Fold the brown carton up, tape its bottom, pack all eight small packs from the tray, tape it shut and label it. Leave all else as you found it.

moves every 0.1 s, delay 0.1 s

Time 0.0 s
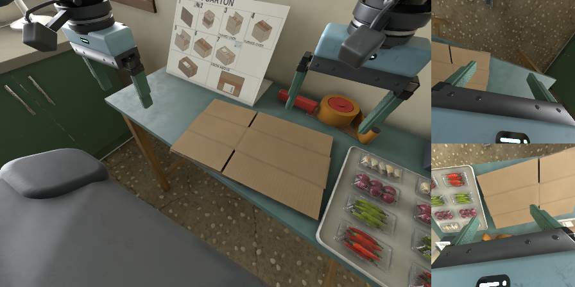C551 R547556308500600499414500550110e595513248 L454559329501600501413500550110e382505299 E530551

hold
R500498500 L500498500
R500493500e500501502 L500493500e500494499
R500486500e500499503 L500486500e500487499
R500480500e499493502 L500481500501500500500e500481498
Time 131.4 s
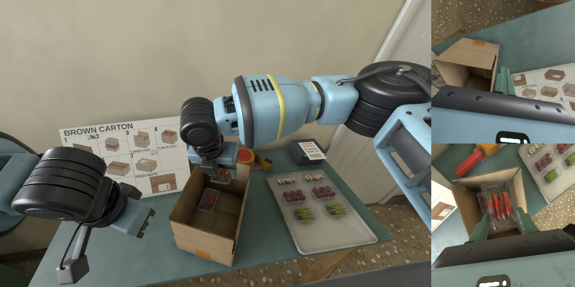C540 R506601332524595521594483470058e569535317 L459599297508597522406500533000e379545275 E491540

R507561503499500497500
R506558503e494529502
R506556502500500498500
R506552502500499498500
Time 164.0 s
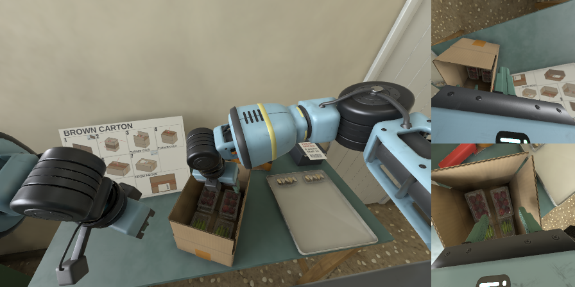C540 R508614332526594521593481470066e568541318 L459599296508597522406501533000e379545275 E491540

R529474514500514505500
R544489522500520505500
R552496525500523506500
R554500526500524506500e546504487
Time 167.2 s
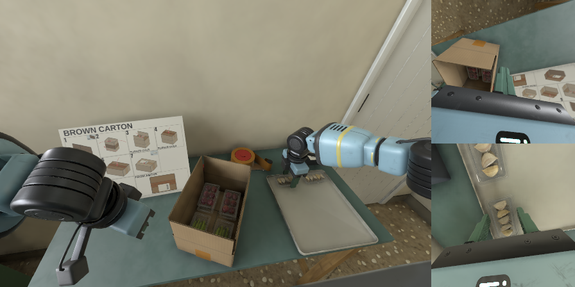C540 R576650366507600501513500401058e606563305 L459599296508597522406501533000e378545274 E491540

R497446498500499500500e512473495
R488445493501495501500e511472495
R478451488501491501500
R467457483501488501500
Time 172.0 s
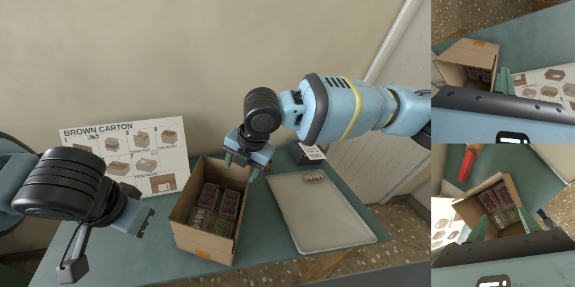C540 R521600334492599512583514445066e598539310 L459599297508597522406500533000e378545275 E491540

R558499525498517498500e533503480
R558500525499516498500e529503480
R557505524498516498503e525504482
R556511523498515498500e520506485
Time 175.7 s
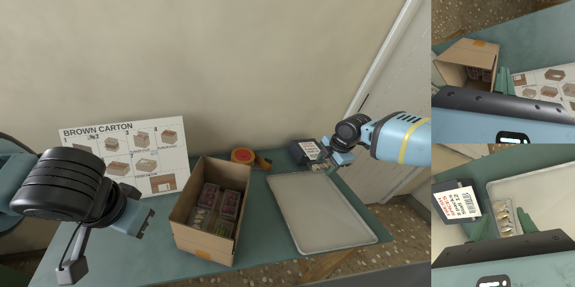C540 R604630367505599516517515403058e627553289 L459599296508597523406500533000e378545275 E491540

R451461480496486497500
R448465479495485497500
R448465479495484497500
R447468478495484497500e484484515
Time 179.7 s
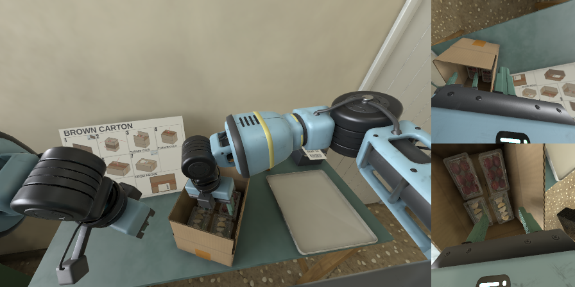C540 R503618317521598501593480470066e566546318 L459599297508597522406500533000e378545275 E491540

R517465507499500506500e532484495
R535484507498500510500e554496491
R546500506498501511500e566507485
R533505503499501507500e544509488
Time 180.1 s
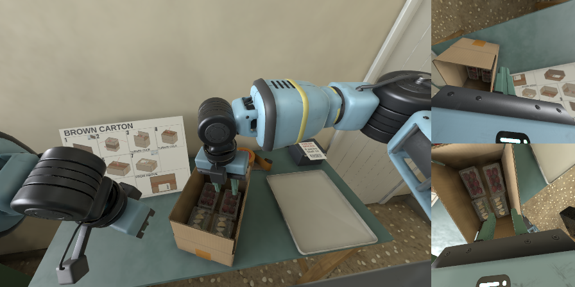C540 R508602320513599501595487470035e582538316 L459599297508597523406501533000e379545275 E491540

R511501501e515502494
Re501501500
hold
hold
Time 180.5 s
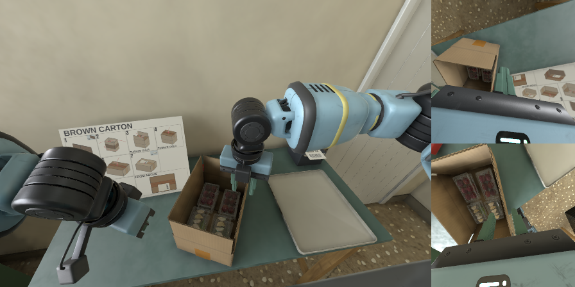C540 R519603321504600499595496469035e592541313 L459599297508597522405500533000e378545275 E491540

hold
hold
R500512500
R501524500
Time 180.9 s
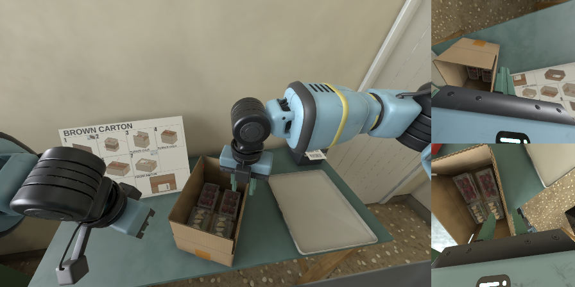C540 R519603321505600499595495469035e592541313 L459599297508597523406500533000e378545275 E491540

R502528500499500500500
R502527500
R502528500
R502526499500500500465
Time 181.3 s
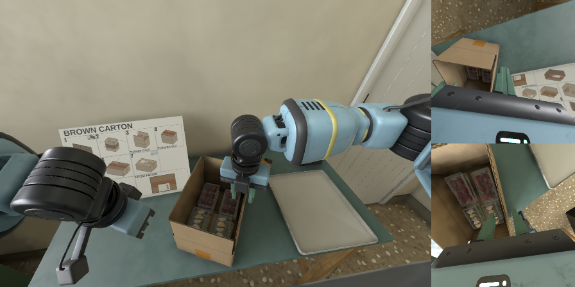C540 R519614320505600498595495469035e593547313 L459599297508597522406500533000e378545275 E491540

R501516499
Re498498501
hold
hold
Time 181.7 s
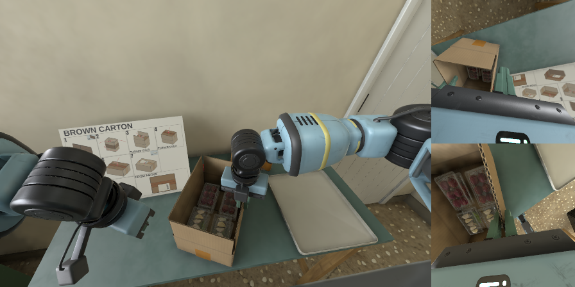C540 R520622320505600498595495469004e592550313 L459599296508597522406500533000e378545275 E491540

hold
R501500500501500501500
R503500500503500506500
R505501499505500512500
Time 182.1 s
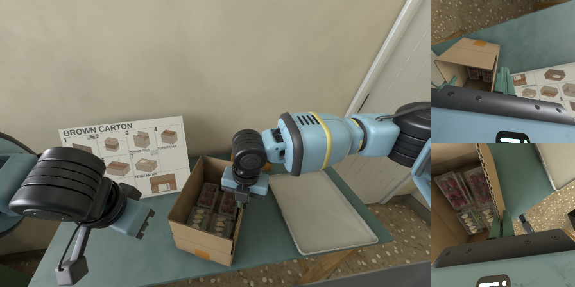C540 R520621320504600498595496469003e593550313 L459599296508597522406500533000e379545275 E491540

R506501499506500515500
R506501499506500516500
R506501499506500516500
R505501499505500514500
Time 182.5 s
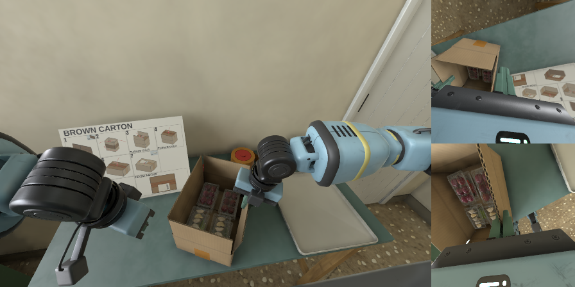C540 R522622319480598506593521470003e607553306 L459599296508597522406501533000e378545275 E491540

R501500500502500504500
R497499501499500494500
R494499502497500490500
R495498502497500490527
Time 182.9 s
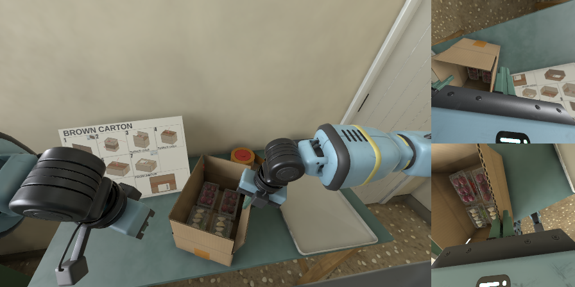C540 R523622319477597507592524470003e610554303 L459599296508597522406500533000e378545275 E491540

R498499501499500494500
R500499500
hold
hold
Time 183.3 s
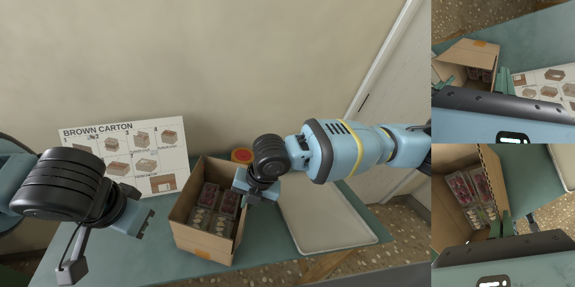C540 R522621319487599504594514470007e604552307 L459599296508597522406500533000e378545275 E491540

R500500500500500500500
hold
hold
R500497500
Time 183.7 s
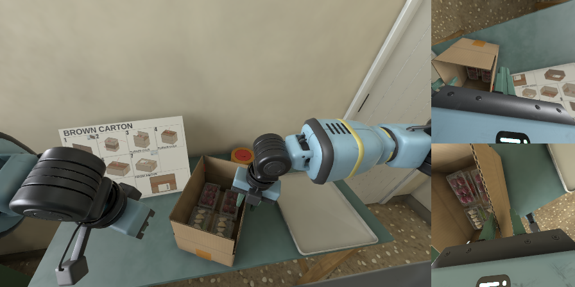C540 R522621319487599504594514470030e604552307 L459599296508597522406500533000e379545275 E491540

R502482499
R504467499500501500470
R504465501500503500500e505480496
R503473504500506500500
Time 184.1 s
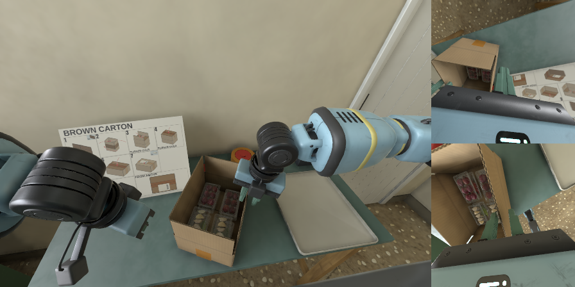C540 R523612319487599505594514469017e606549307 L459599296508597522406500533000e379545275 E491540

R500482512500513500500
R498491519500519499500
R496496522500522499500
R496498522500522499500
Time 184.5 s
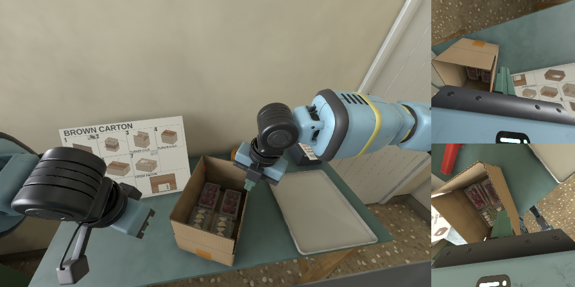C540 R523605326489599508585513449000e605544307 L459599297508597522405500533000e378545275 E491540

R496499522500522499500
R496499522501522500500e488496506
R496499522501522500500e488495506
R496499521500522499500
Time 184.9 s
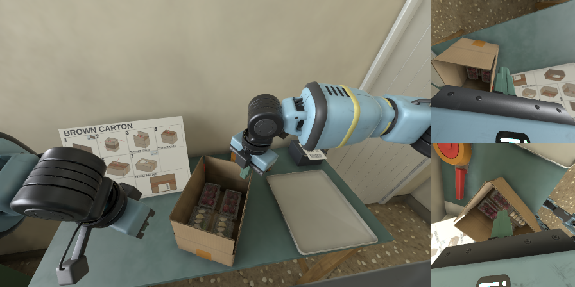C540 R521605334493599510566513426000e600543310 L459599297508597522406500533000e378545275 E491540

R496499521500522499500
R497499522501522499500
R497499521501522500500
R496499521500523500500 L504501498
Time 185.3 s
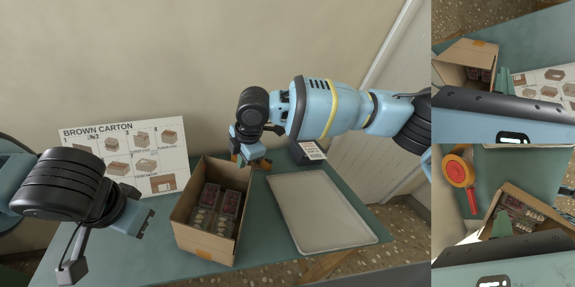C540 R520604343498599512538512408000e594542312 L459599296508597523406500533000e379545275 E491540

R496499524500525499500 L522507492
R496500526501527499500e478497506 L542513485500499500500
R497500525501527499500 L552515481
R497498523501524500500 L553515480500499499500
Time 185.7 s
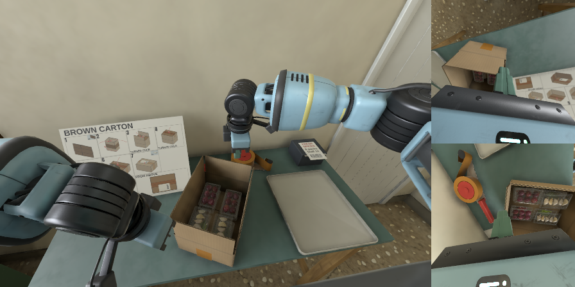C540 R518604355505599512495512401000e586543315 L472603292508597523405500532000e388547283 E491540

R497499517500518500500 L548515481
R497499512500513499500 L542512484500499500500e552507521
R498500506501507500500 L526507490e534503512
R499500502501503500500 L511503495e513502504
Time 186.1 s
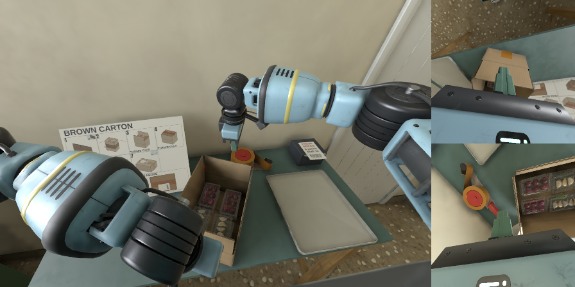C540 R516604362509599510472512405000e578543317 L490608286507597523405500530000e413551296 E491540

L503501498e502502501
hold
hold
hold
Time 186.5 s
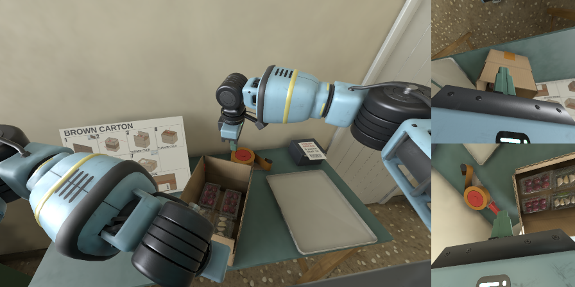C540 R516604363509599511469513406000e577543317 L493609285507597523405500530000e417551297 E491540

R499512500 L501508507
R497523500 L502516514
R496528499 L502518517
R496524498 L503514517
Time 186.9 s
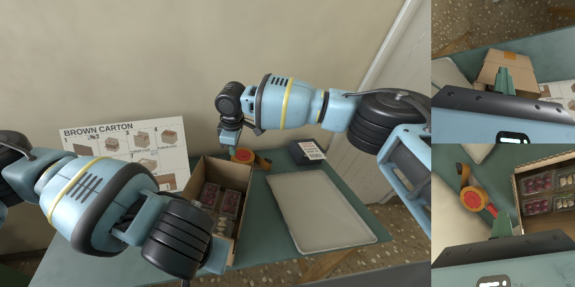C540 R515611363509599511469513406000e576546317 L493614289507597523405500530000e416554297 E491540

R497518493 L503509516
R496512488 L504505516501500499500
R495506485e502499500 L506503517503500499500
R495504484e502497500 L506503516504500499500
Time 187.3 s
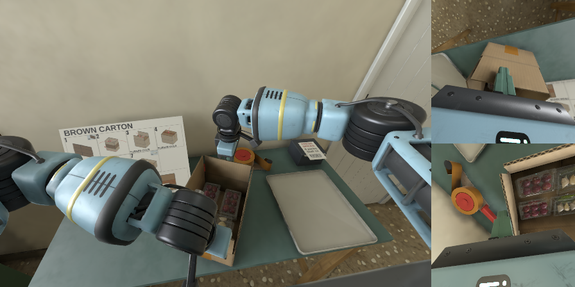C540 R513618359509599511469513406000e576550318 L495618296508597524405500530000e415556297 E491540

R497501490 L504501511
hold
hold
hold
R503487509 L496492489499500500500
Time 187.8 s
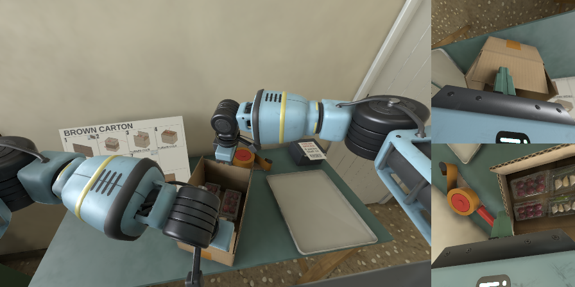C540 R512618355509599511469514406000e576549317 L496618299508596526405500531000e416556297 E491540

R506473518 L492484477498500500500e495489500
R507465522 L490480472498500501500
R507470520 L490482473498500501500
R504482513 L494488484
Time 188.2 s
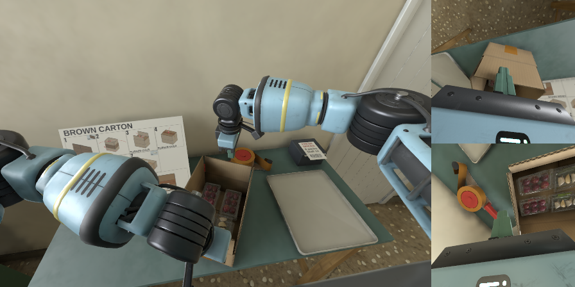C540 R514608362509599511469513406000e576545317 L493612291508597524405500531000e415553297 E491540

R501494505
hold
L500500500
hold
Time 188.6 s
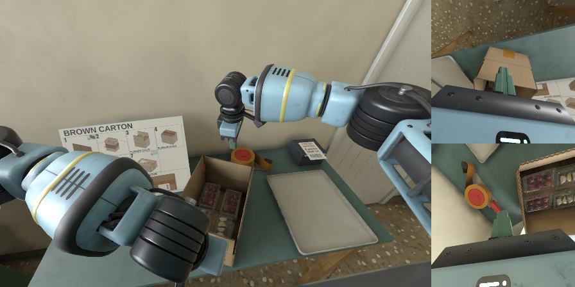C540 R515604365509599511469513406000e575543317 L492609287508597524405500530000e415551296 E491540

hold
L500499500499500500500
hold
hold
hold
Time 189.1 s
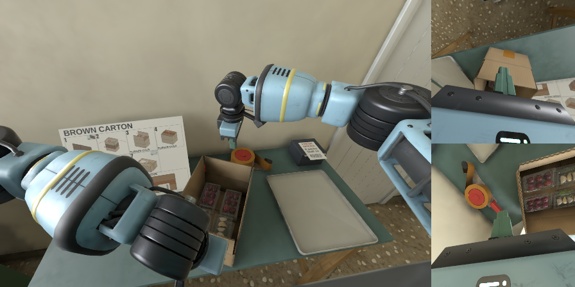C540 R515604365509599511469513406000e575543317 L492609287508597523405501531000e414551297 E491540

L492498521497500503535
L485496543494500505500
L481495552493499505500
L481495551493499505500
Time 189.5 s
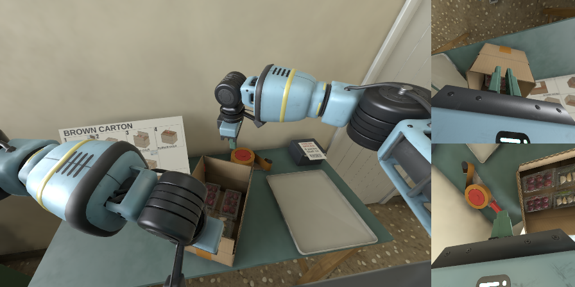C540 R515604365509599511469513406000e575543317 L489608296504598518405498530019e410550295 E491540

L482494550492500506500
L483495548493500506500e503493501
L485502540495500504500e505497502
L489510529496500503500e505503502
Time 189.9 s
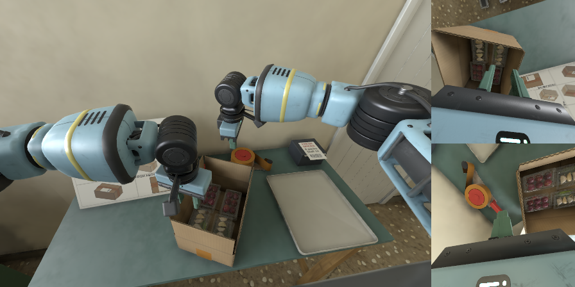C540 R515604365509599511469513406000e575543317 L480606317496600506405495530035e408548295 E491540

L493519515
L497526505
L498530501
L499527500501500500465
